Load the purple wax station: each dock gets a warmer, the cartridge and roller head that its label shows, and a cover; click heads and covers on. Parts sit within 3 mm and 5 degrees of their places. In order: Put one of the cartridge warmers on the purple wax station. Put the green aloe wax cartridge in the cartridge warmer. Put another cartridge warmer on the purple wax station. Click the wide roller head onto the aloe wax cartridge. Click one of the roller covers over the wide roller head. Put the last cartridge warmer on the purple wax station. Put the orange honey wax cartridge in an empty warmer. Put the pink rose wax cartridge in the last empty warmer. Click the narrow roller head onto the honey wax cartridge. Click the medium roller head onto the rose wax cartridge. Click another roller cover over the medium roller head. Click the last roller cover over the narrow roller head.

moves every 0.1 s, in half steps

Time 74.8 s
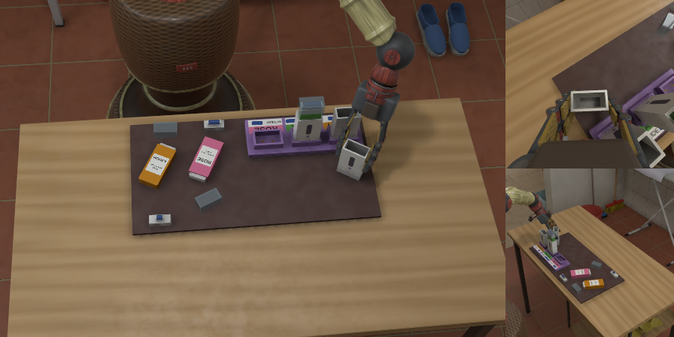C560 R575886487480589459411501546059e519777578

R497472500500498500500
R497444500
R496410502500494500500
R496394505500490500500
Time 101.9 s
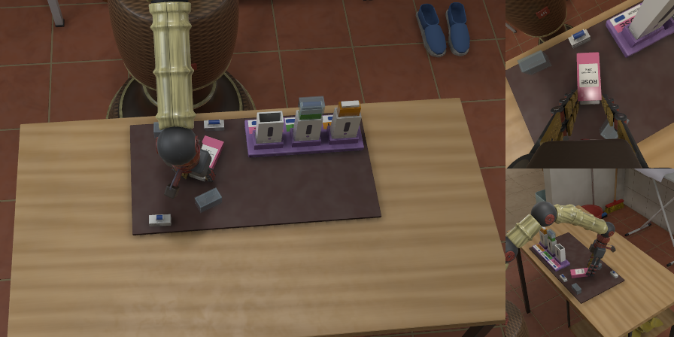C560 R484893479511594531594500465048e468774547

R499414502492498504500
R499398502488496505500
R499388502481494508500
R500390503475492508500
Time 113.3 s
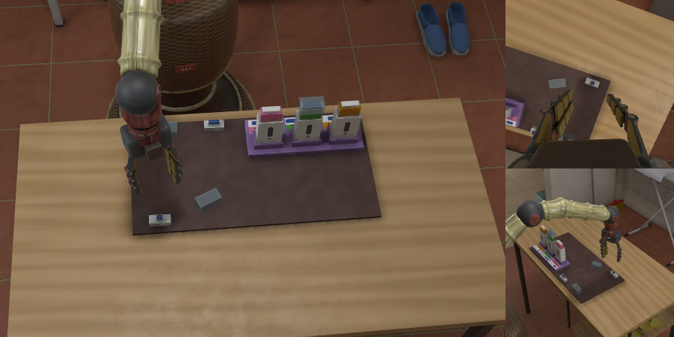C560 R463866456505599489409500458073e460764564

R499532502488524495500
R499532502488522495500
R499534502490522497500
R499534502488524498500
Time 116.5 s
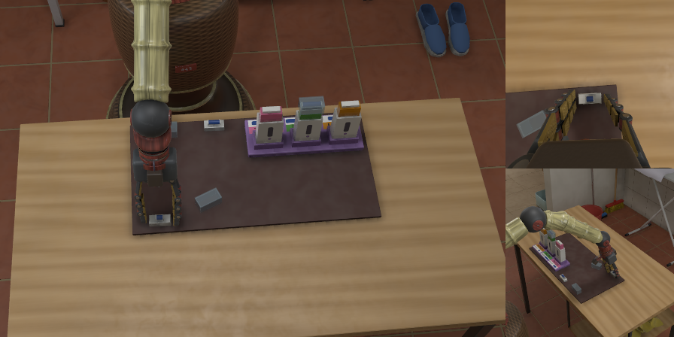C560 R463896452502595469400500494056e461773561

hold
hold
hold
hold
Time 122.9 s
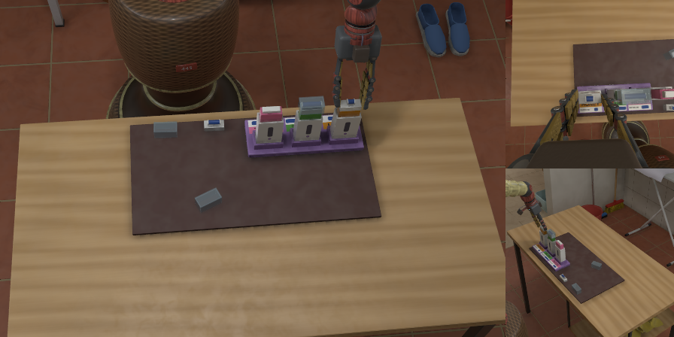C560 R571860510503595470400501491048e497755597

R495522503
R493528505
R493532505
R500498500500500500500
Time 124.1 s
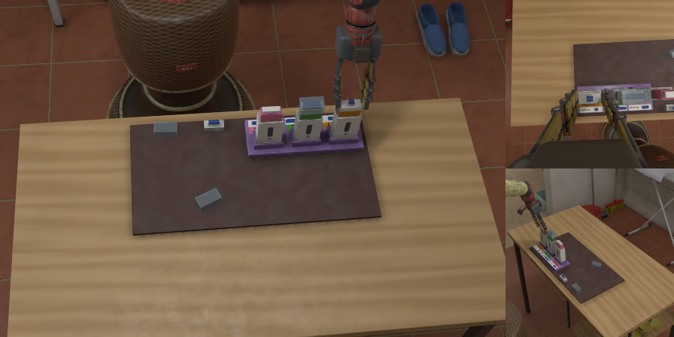C560 R571860510503596471400500491048e497755597

R496498502502500501500
hold
hold
hold
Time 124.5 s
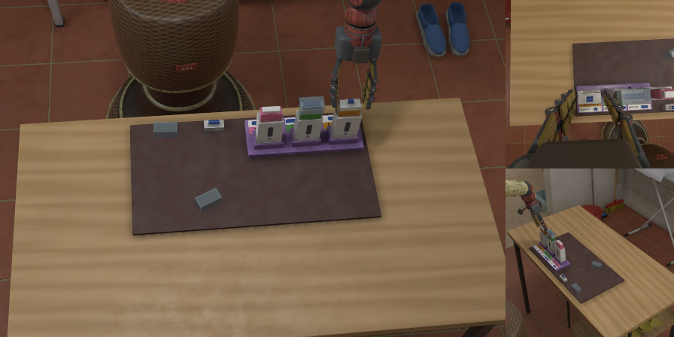C560 R571860510502596471400500491063e498755596

hold
R498480506
R497458510500500500510
R486442514
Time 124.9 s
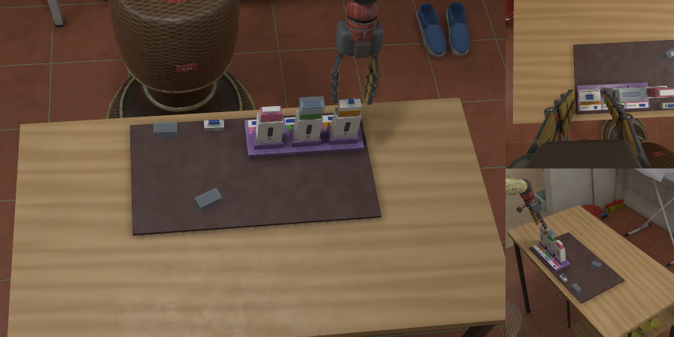C560 R571855511502596471400500491063e497754598

R470436514
R443454513
R413480511
R393500513
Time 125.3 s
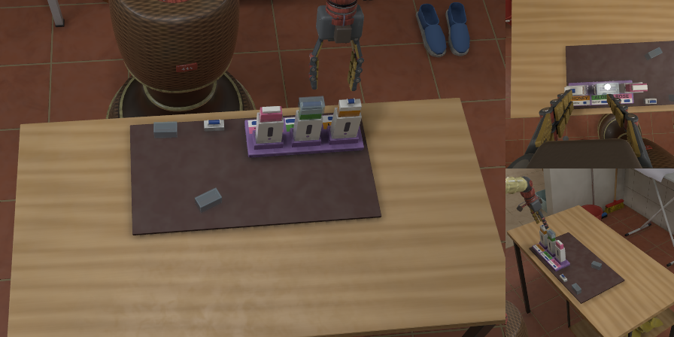C560 R556848514503596471400500491073e487749604

R389502512
R390502513502502501500
R392504515
R393502513503500503500
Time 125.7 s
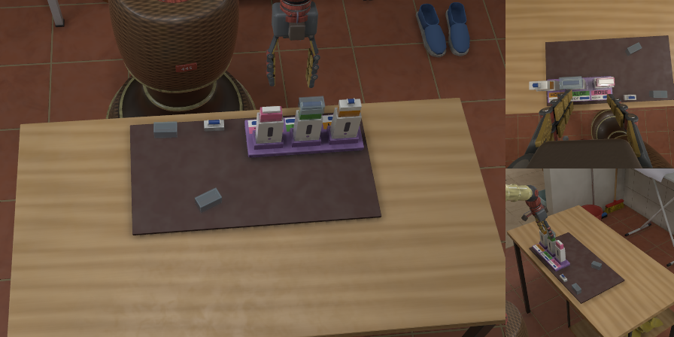C560 R533850516503596472400500491073e475745613

R390500513
R390502513502502501500
R390504513502502501500
R393510513
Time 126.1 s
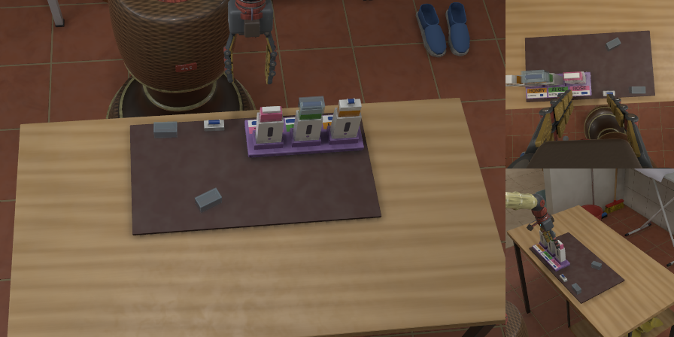C560 R510851519503596473400501492073e466743622

R396520513
R413534511502502501500
R437548508
R461562504
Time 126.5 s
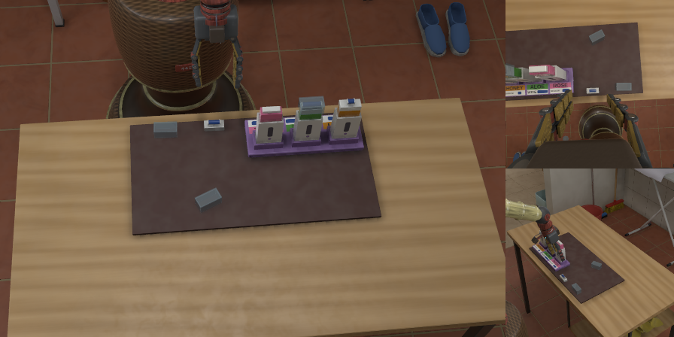C560 R493860521503596474400501492073e463744627

R479570503
R489572504502500501500
R495572506502500501500
R497568503
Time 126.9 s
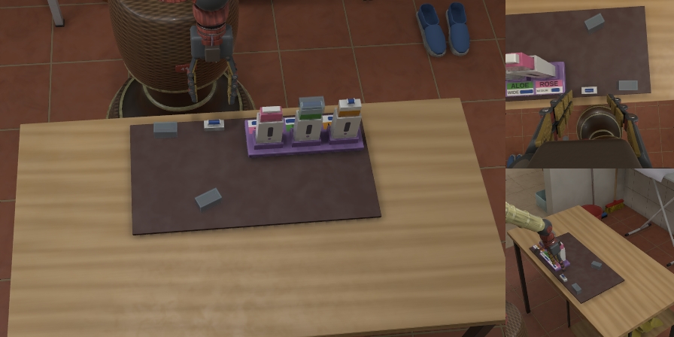C560 R492876521502597475400500492073e465746619

R497562503
R497546503
R499524502
R499508502
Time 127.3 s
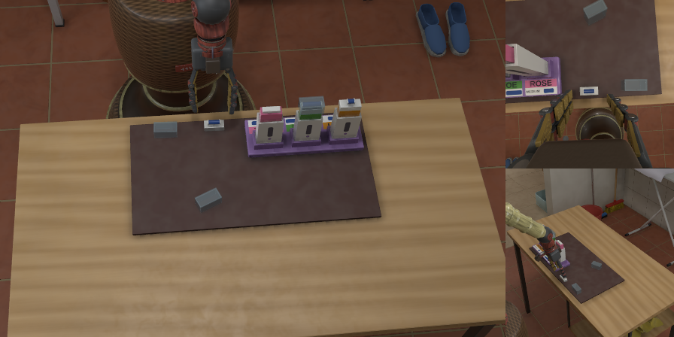C560 R492885521502597475400500492073e467749613

R497500503
hold
hold
R498500499
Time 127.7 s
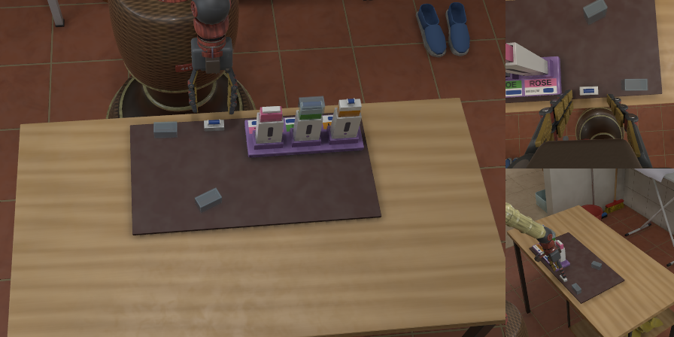C560 R492885521502597474400500492073e467749613

R499514494
R502528491498500499500
R500534490
R499534492498502499464
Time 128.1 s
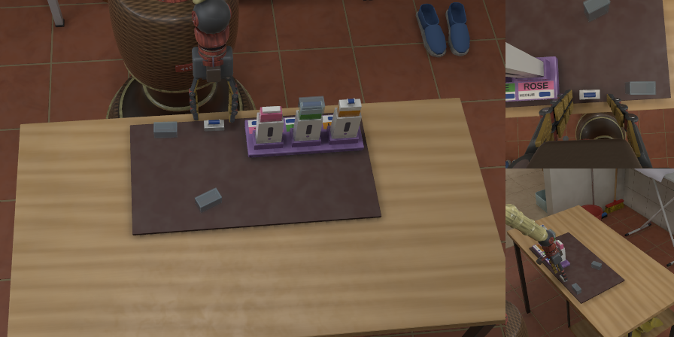C560 R492892519502597474400500493073e468751608

R498530493
R499524494
R498514496
R497502500
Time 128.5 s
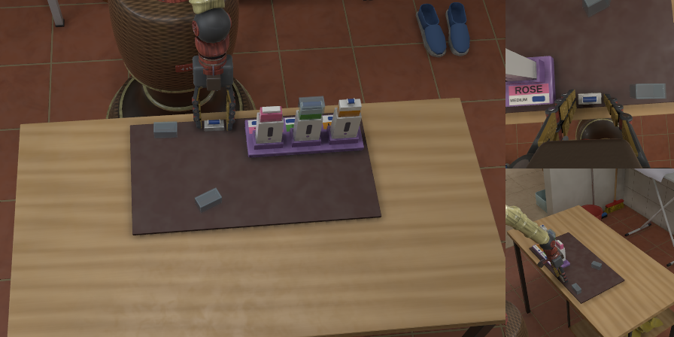C560 R492897518502596474400500493060e470753603

hold
hold
hold
hold
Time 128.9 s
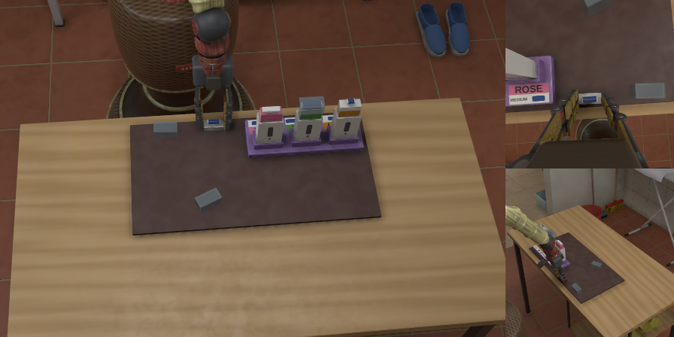C560 R492897518502596474400500493048e469753604

hold
R499476502
R499450502
R499422502
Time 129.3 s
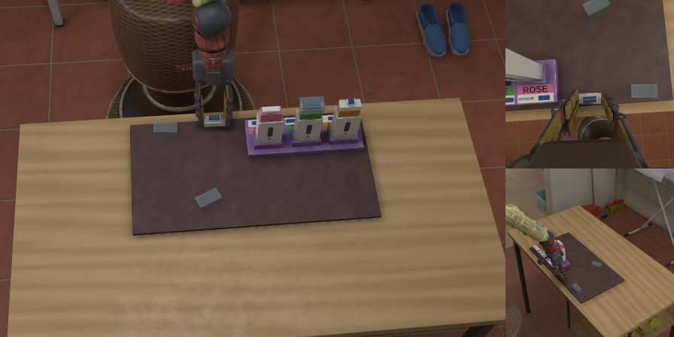C560 R492890518502596473400501493048e468751607

R496408502500498500500
R497398500
R499396502
R505396497
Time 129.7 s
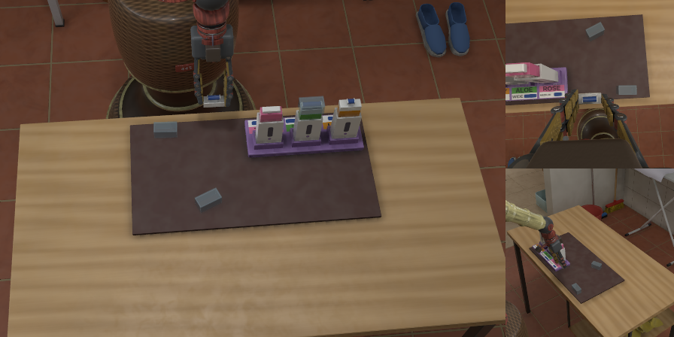C560 R492869518503596473400501492048e465746619

R518400491
R542416483502498501500
R564434475
R581460468
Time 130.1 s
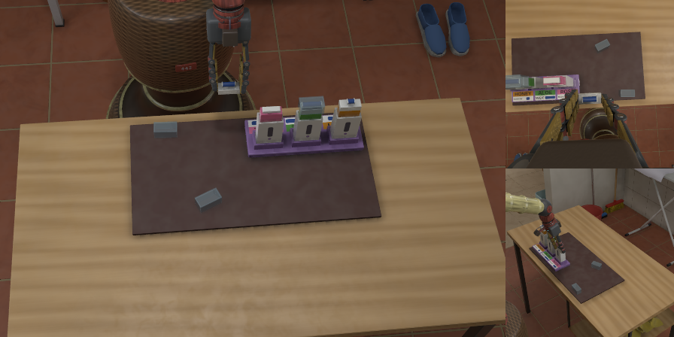C560 R503852514502596474400500492048e465743621

R588480466
R592490467500498497500
R585494469
R559508479
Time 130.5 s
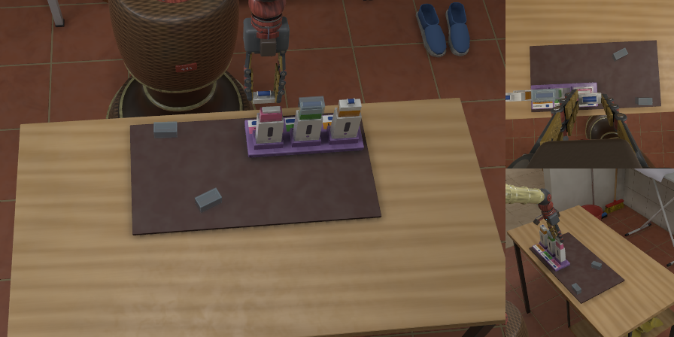C560 R522851506502597474400500491048e473745610

R532518490
R510518498
R499510502
R496504502
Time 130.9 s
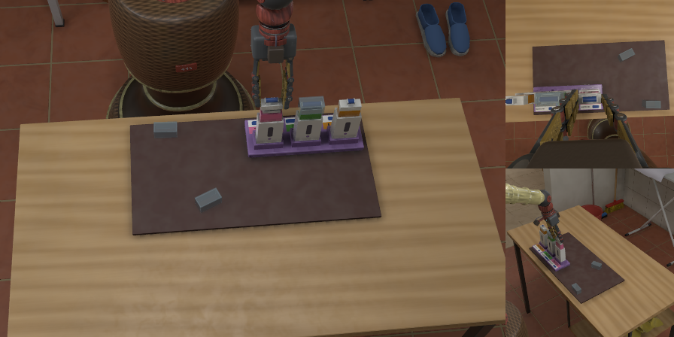C560 R525855505503596474400501491048e475746607

hold
hold
hold
hold
R499502502
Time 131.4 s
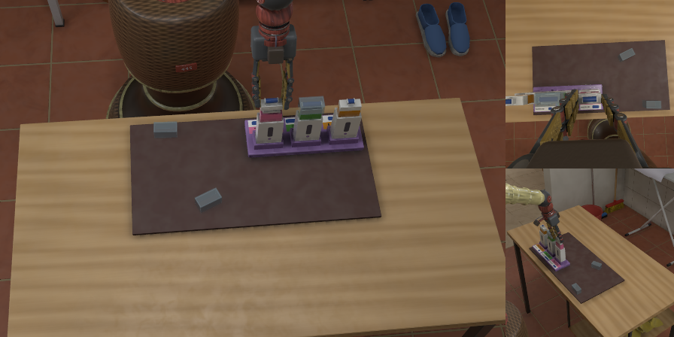C560 R525855505503596474400501491048e475746606

R499506502502500501500
R499508502
R500506500503500500500
R499506502
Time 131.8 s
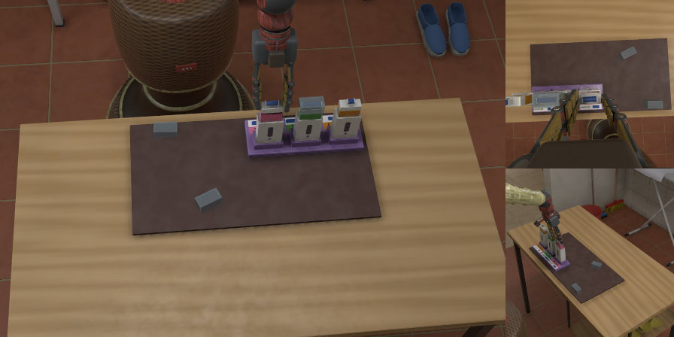C560 R526857505503597475400500491048e476747605

R497506503
R497508503
R497510503
R496510502
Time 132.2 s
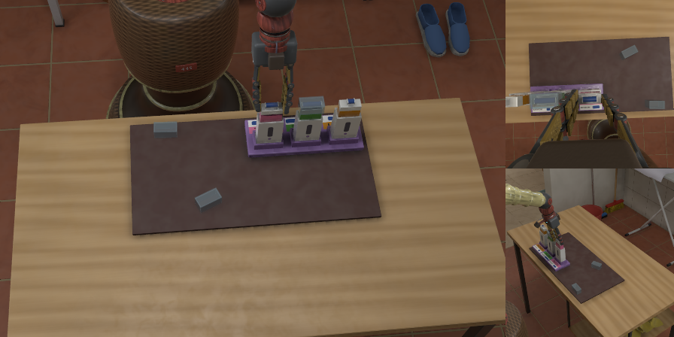C560 R525860505503597475400500491048e476747604

R496510502
R496510505
R496512505
R496512505500500500500
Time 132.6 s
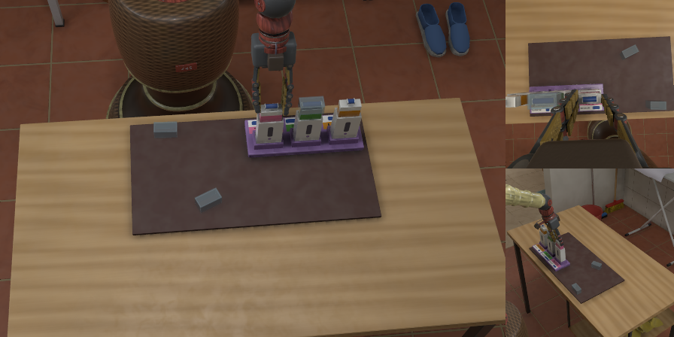C560 R525861505503597475400501491048e476747604

R496516505
R496522505
R495526506
R495530506
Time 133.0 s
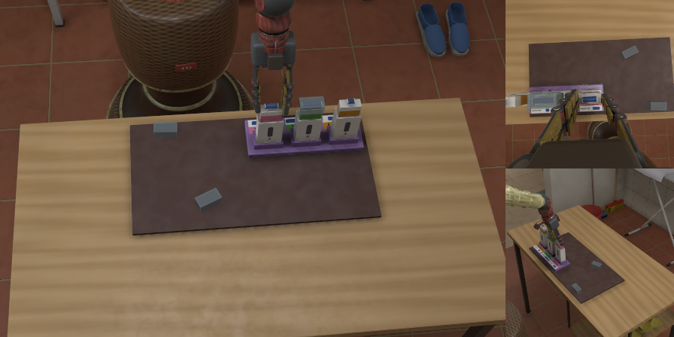C560 R525861505503596473400501491048e476747604

R498498499500500500500
R498498499502500501500
hold
R496498505
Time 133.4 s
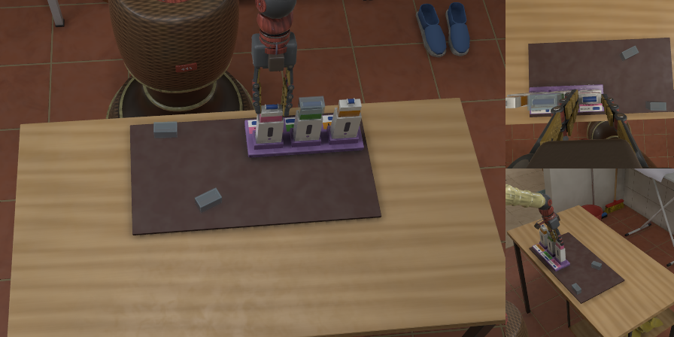C560 R525861505503597474400500490048e477747604

hold
hold
R497498503503500500515
hold
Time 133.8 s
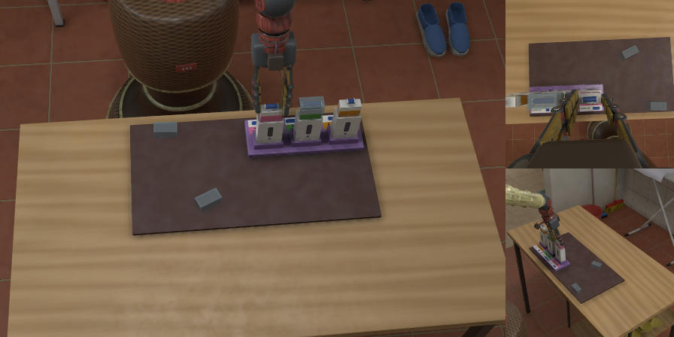C560 R525861505503597474400501490048e476747604

R496498502502500501500
hold
hold
hold
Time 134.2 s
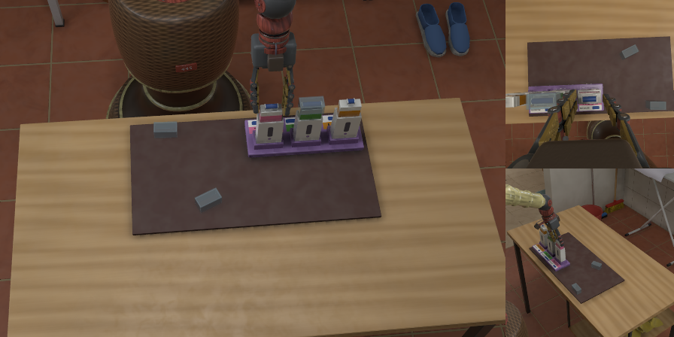C560 R525861505502597475400500490059e476747604

hold
hold
R499494502
R498476506
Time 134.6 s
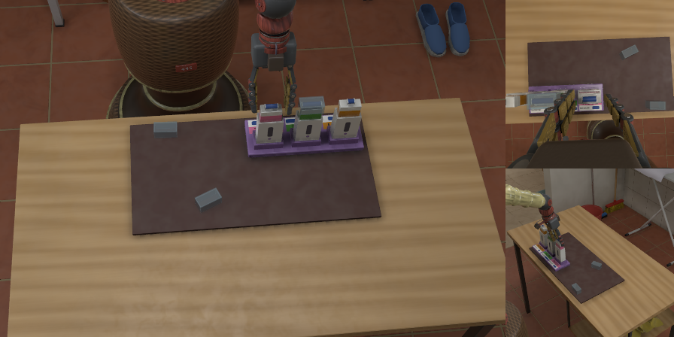C560 R525860505502597475400500490063e476747604

R495456509500500500517
R484442513
R467442515
R439470514498502499500
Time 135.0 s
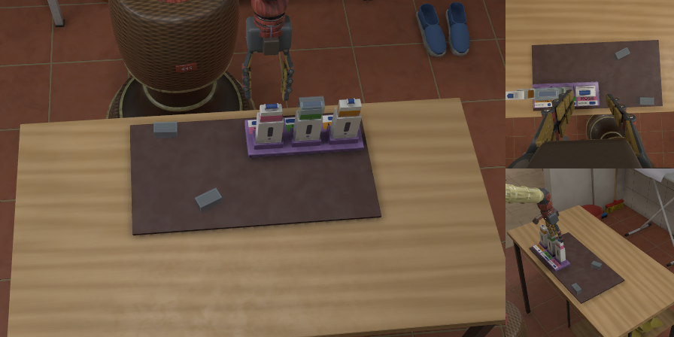C560 R521849508503597474400500490073e473744610

R410502514
R397520519497502500500
R395520517
R397520519496502502500
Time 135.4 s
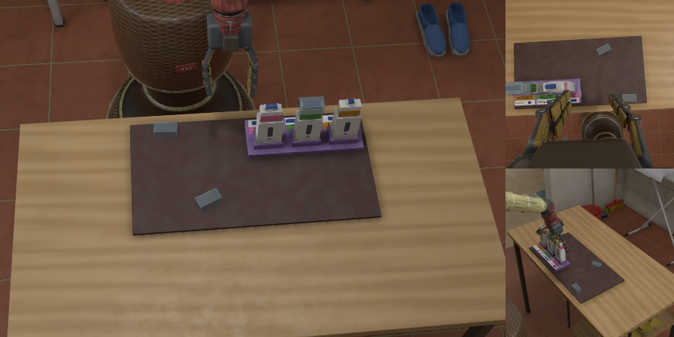C560 R499854511503596472400501492080e466743618

R397522519496504502500
R397520519496504502500
R395522517497502500500
R397526519497502500500
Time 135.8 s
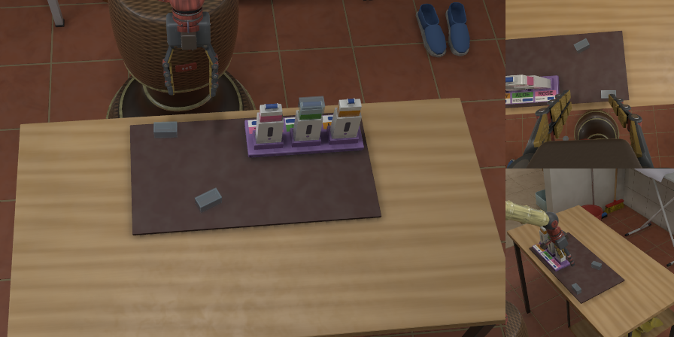C560 R477859515503595469400501493080e462743626

R402534518496504502500
R426546514
R451558509497502503500
R475568505
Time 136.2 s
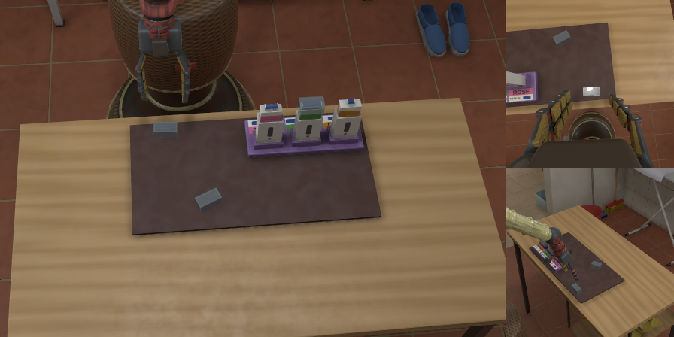C560 R463870517502594467400500495080e461745625

R489570504497502500500
R497564503
R499558504
R500540503
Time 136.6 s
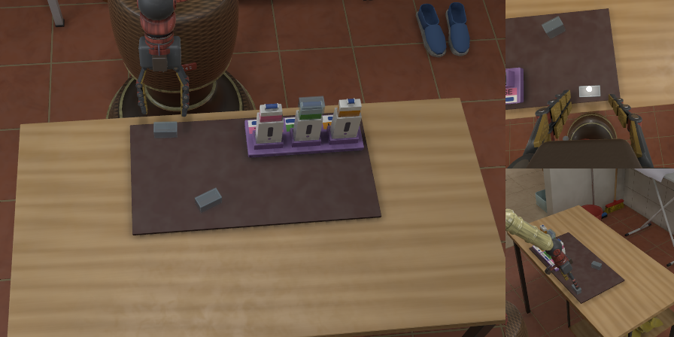C560 R463884517502594467400500496080e461747617

R500520503
hold
R497500503
hold
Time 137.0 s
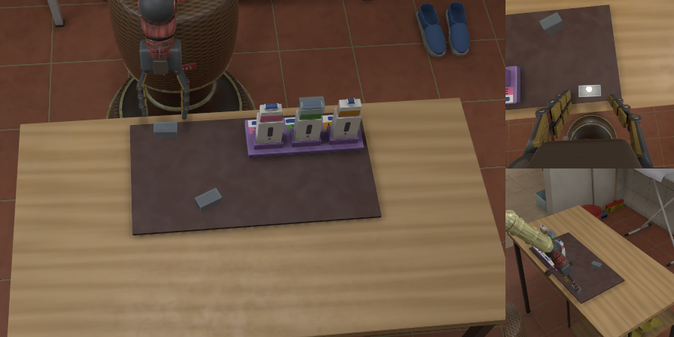C560 R463886517502594466400500496080e461748616

R499498502
hold
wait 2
R500498503
hold
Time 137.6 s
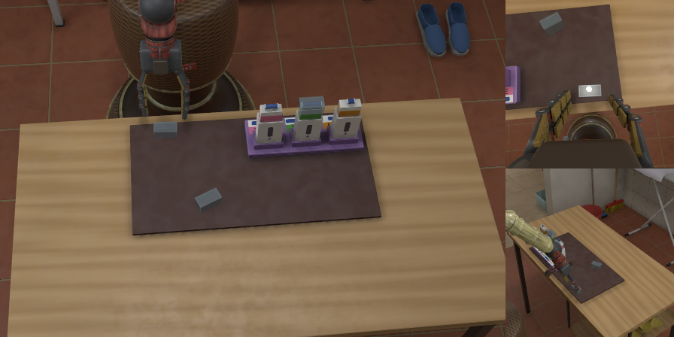C560 R463886517502594466400500496080e461748616

hold
hold
R499510492497500500500
R500524484
R500532484497500500500
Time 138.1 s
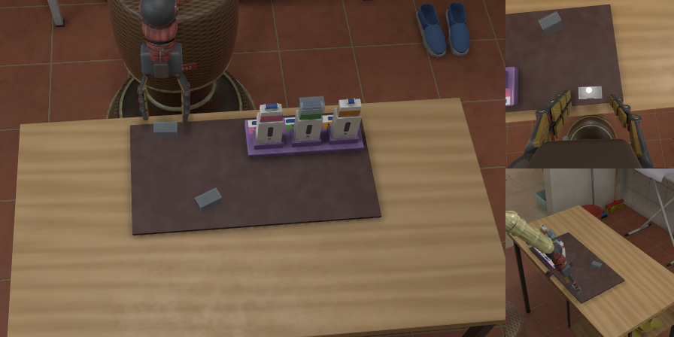C560 R463889516502594465400500496080e461749612

R500530484496500499467
R499528489
R498522493
R500512497
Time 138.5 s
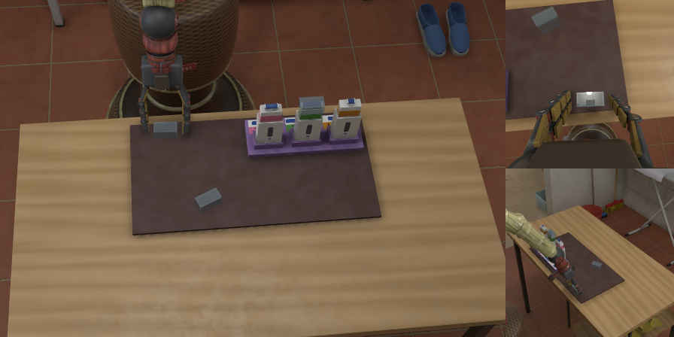C560 R463895513502593464400500496080e461752606

R498502499500500500500
hold
hold
hold
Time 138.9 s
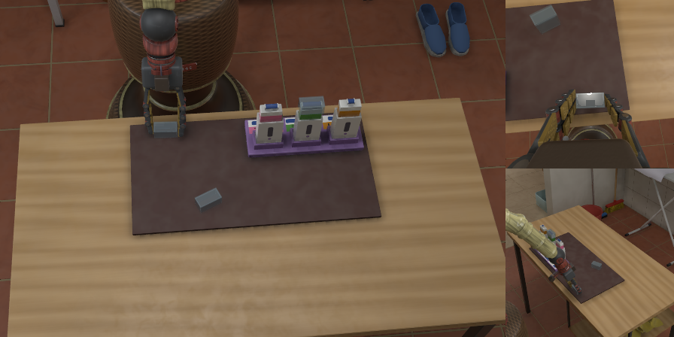C560 R463896512502593464400500496056e461752605

hold
hold
hold
R499474502
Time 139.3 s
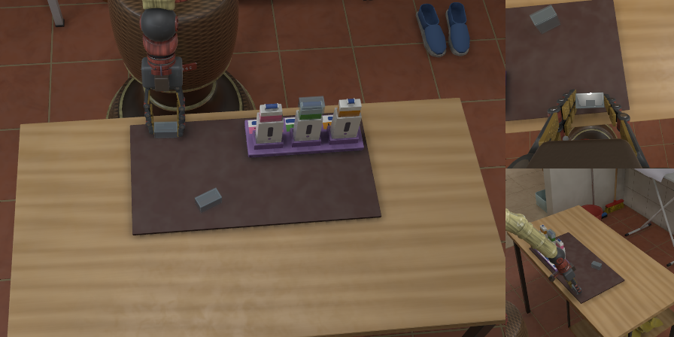C560 R463896512502593464400500496055e461752605

R499446502
R499418502
R500402503
R502392501500498500500
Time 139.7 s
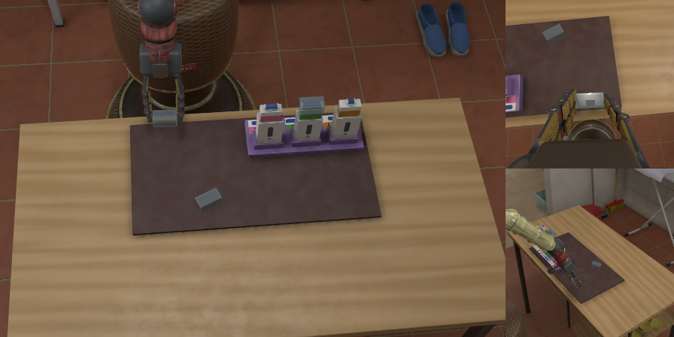C560 R463881512502593463400500496055e461747616

R507392501
R521394497
R536398494502498501500
R558412493
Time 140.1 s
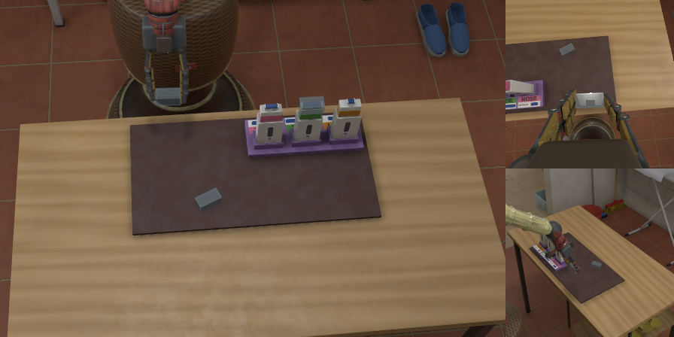C560 R466861512502593463400500495055e461743628

R574426491501498498500
R589448490
R598464488500496497500
R604480487
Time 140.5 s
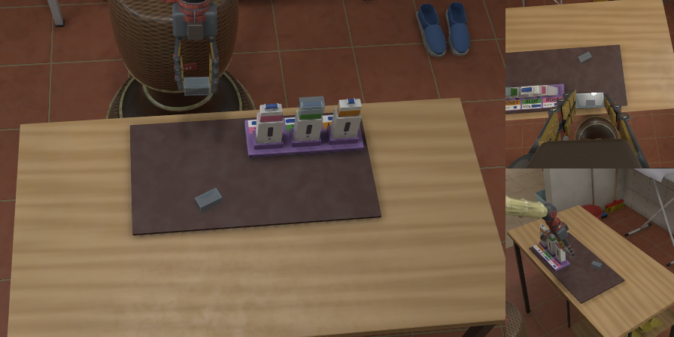C560 R486847509502593464400500493055e462742627

R605490488
R605496488498498499500
R605498488498496499500
R605498488
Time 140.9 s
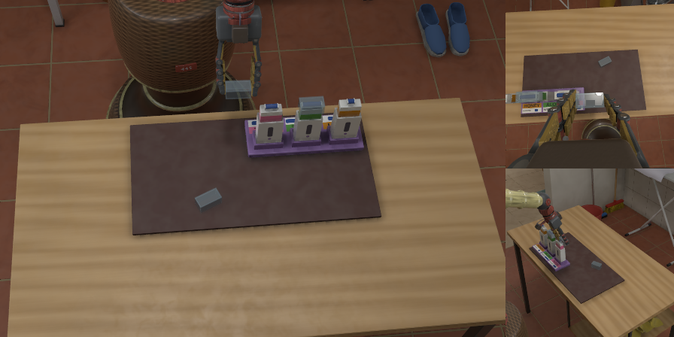C560 R509846507502593464400499492055e466742619

R600502489
R570516493
R535528498500498497500
R510526500
